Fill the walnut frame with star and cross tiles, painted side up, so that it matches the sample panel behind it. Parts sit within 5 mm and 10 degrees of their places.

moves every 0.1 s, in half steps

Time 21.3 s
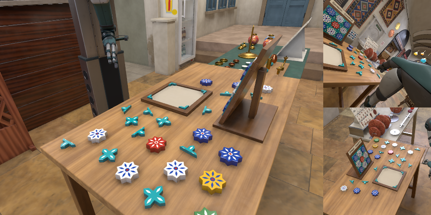C530 R449563471511588454511453412096t515488623i521606624m504606625e446467458

hold
B502500496
B506500486
B512500472
B517499458
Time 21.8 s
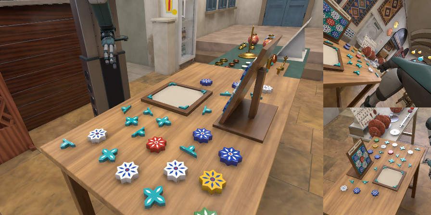C530 R446563467509588453506453412096t515488623i521606624m504606625e444467455

B522499446
R499500498 B527498437
B530498431
B532498427
B532498425
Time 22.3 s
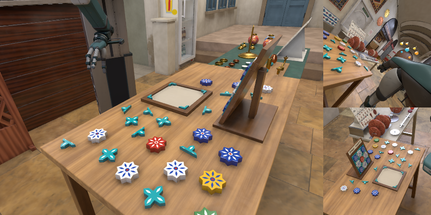C530 R434563451497588453484453413096t515488623i521606624m504606625e429467441

B532498424
B530498429
R498500501 B528498436
B524499445
B518499457
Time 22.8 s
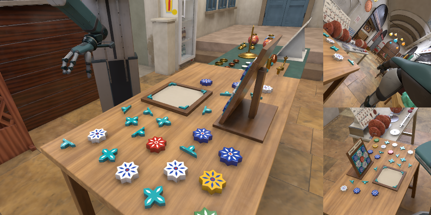C530 R418563439486588455464453419096t515488623i521606624m504606625e411467430

B513499470
B507500484
R501500502 B505500499
B509500516
B519500534
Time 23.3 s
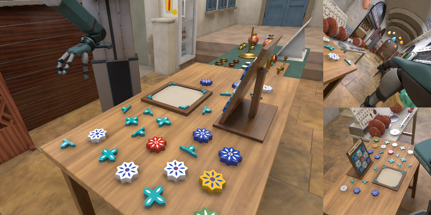C530 R418563435485588455463453420096t515488623i521606624m504606625e408467426

R502500496 B529501551
B536502563
R502500496 B540502568
B540502566
B536502562
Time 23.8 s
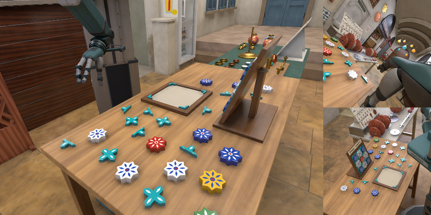C530 R443563413496588453482453414096t515488623i521606624m504606625e433467404

B530501552
R500500503 B522501537
B511500519
hold
R497498502
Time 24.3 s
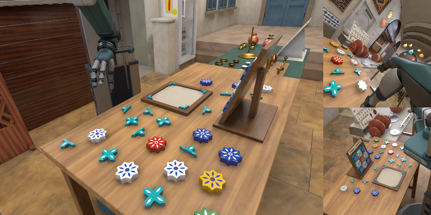C530 R454563407500588453490453412096t515488623i521606624m504606625e449467395

hold
hold
hold
hold
hold
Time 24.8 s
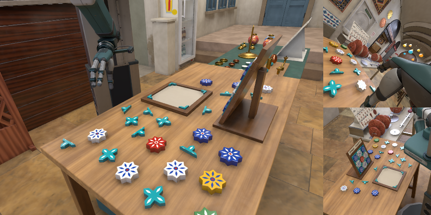C530 R453563407500588453490453412096t515488623i521606624m504606625e448467395

Rm500497500
Ri498500500m500480498
Ri496500500m500452483
Ri495500500m502443459
Ri496500500m502458453
